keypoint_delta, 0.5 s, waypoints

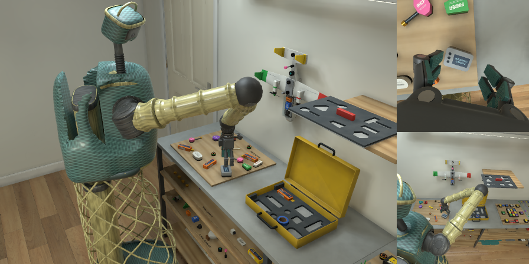R 141 1078 1730, 1 100 -1, 8 -1 -100, 88. Base. Camera 1188, -1 46 89, 100 2 0

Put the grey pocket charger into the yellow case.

R493513510501499502499501501 B500500500
